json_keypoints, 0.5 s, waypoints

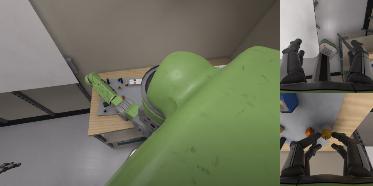R 662 -347 59, 35 -31 -88, 66 75 0, 27, tips 19 -21 147, 18 22 147, -18 22 147, -18 -22 147. L 515 323 201, 0 0 -100, 52 -85 0, 126, tips 18 74 147, 18 -74 147, -18 -74 147, -18 74 147. Base. Head -56 55. Camera 75 -60 779, 32 -48 -82, -83 -56 0
{"right": {"points": [620.2, -309.3, 165.4, 646.5, -364.3, 59.4, 677.6, -329.1, 59.3], "thumb": [18.5, -21.3, 146.6], "index": [18.4, 21.6, 147.0], "middle": [-18.4, 22.1, 146.8], "ring": [-18.4, -22.2, 146.6]}, "left": {"points": [515.1, 322.7, 321.3, 553.4, 260.2, 201.5, 477.5, 385.0, 201.1], "thumb": [18.4, 74.0, 146.6], "index": [18.4, -74.1, 146.5], "middle": [-18.4, -74.1, 146.5], "ring": [-18.4, 74.1, 146.5]}, "base": [0.0, 0.0, 0.000], "head": [-0.978, 0.961]}

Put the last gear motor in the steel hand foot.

{"right": {"points": [619.9, -309.1, 162.9, 653.1, -356.5, 57.0, 670.9, -336.3, 56.9], "thumb": [18.5, -2.7, 139.0], "index": [18.4, -4.4, 136.1], "middle": [-18.4, -3.8, 136.7], "ring": [-18.4, 3.0, 136.6]}, "left": {"points": [514.5, 322.8, 321.4, 552.9, 260.4, 201.6, 477.0, 385.2, 201.3]}, "base": [-0.1, 0.2, 0.000], "head": [-0.968, 0.958]}
